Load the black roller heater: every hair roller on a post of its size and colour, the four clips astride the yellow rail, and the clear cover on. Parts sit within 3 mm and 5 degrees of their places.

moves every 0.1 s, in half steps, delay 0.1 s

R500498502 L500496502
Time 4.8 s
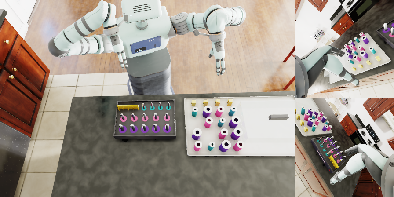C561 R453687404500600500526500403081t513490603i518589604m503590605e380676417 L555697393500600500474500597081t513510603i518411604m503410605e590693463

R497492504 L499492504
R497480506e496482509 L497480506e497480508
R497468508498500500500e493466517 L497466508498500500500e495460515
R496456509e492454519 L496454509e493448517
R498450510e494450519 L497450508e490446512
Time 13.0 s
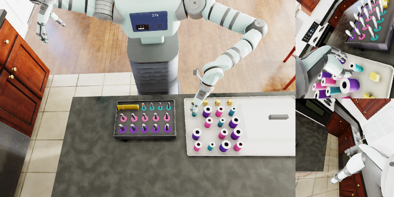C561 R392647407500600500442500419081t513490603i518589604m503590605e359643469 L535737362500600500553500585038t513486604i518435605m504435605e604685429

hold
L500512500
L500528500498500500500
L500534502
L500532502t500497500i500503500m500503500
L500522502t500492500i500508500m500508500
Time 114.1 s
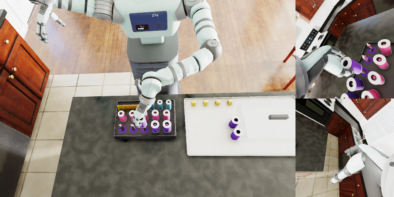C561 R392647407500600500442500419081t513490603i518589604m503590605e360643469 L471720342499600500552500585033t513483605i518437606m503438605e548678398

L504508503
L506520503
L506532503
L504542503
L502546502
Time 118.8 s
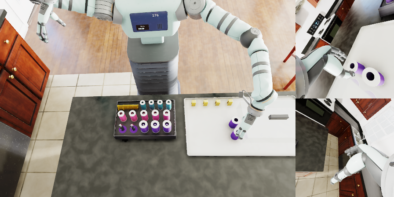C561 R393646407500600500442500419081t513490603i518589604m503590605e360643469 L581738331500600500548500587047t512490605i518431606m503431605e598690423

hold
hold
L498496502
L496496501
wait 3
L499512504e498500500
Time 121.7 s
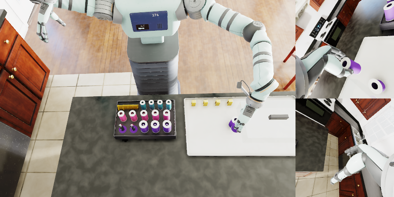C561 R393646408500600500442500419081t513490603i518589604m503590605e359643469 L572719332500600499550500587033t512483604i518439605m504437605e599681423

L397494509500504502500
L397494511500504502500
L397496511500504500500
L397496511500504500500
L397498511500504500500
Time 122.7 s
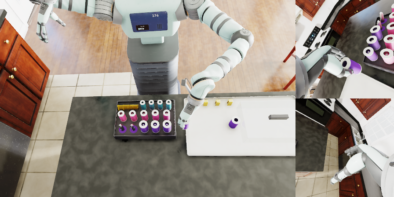C561 R393646407500600500442500419081t513490603i518589604m503590605e360643469 L515717337500600500556500583033t512483604i518439605m504437605e580678408

L397498511500504502500e434494471
L399496512
L399496512498504500500
L399496512498504500500
L399496510500504502500
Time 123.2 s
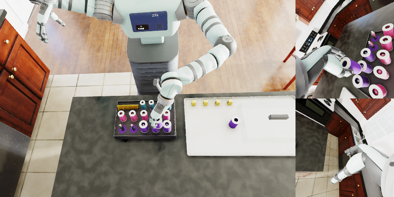C561 R392647407500600500442500419081t513490603i518589604m503590605e360643469 L486717339501600500559500581033t513483604i518438605m504437605e561676400

L399498510500504502500
L405500511498504500500
L425508510
L452514508
L479510505
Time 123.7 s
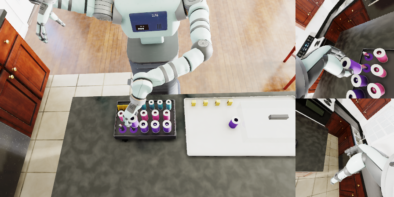C561 R392647407500600500442500419081t513490603i518589604m503590605e360643469 L459719342501600500561500579033t513483604i518438605m504437605e538677398

hold
hold
hold
hold
hold
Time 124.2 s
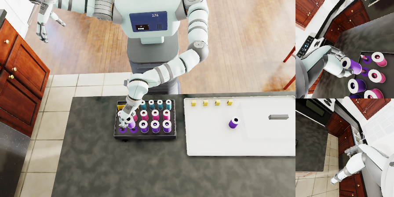C561 R393646407500600500442500419081t513490603i518589604m503590605e360643469 L456720342501600499561500579033t513483604i518438605m504437605e535678398

L504496503
L506496503t503487497m499505498
hold
hold
hold
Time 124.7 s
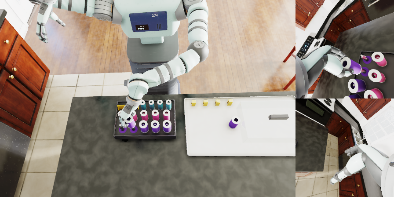C561 R392647407500600500442500419081t513490603i518589604m503590605e360643469 L456720342501600499561500579033t514484604i518439605m503438604e535678398

Lt500486497m501503499
L501502504
L501512504
L503526505
L504538503
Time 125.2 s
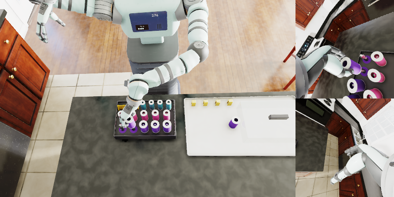C561 R392647408500600500442500419081t513490603i518589604m503590605e360643469 L456722342501600499561500579033t514484604i518439605m503438604e535679398

L504544503
L504546503
L502544502e494522501
L502534502e494516501
L504520503t500493499i500505499m500502500
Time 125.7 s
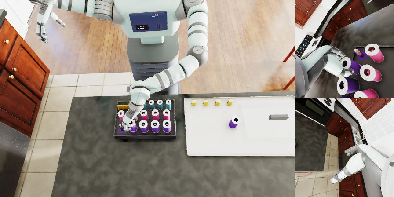C561 R392647407500600500442500419081t513490603i518589604m503590605e360643469 L457735342501600499561500579033t514484604i518439605m503438604e535686398

Lt501500500i500501500m500501500
L504498503t500501500i500499500m500499500
Lt500501500i500498500m500498500
Lt500502500i500498500m500497500
Lt500503500i500497500m500497500
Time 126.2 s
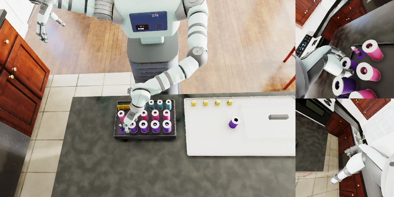C561 R392646408500600500442500419081t513490603i518589604m503590605e360643469 L457738342501600499561500579036t514486604i518437605m503436605e535687398

Lt500504500i500495500m500497500
L502496502t499503500m500497500
Li499498500
hold
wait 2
L504470503m500500501
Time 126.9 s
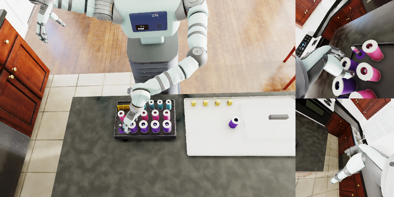C561 R392647407500600500442500419081t513490603i518589604m503590605e360643469 L457738342501600499561500579045t513490604i518432605m503432605e535687398

L508446503t500501500i500499500m500499501
L530450505
L556464505m500499500
L584478506500498502500t500501500
L603492505502496500500
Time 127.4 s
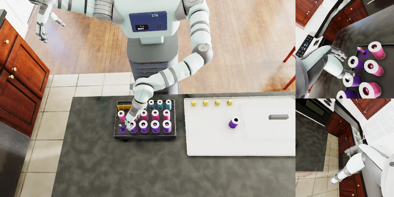C561 R392647408500600500442500419081t513490603i518589604m503590605e360643469 L463728342501600499561501579047t513490604i518431605m503431606e542682397

L609498506502496500500
L607498505500496500500e588494521
L606498507502496500500
L606498507502496500500
L607498505500496498500
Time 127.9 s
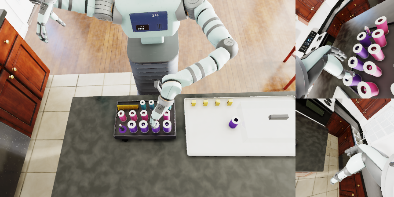C561 R392646407500600500442500419081t513490603i518589604m503590605e359643469 L492728343500600499558501581048t513491604i518431605m503430605e568681402

L609498506502496498500
L609498506502496500500
L607498505500496500500
L604498507
L605498505502496500500
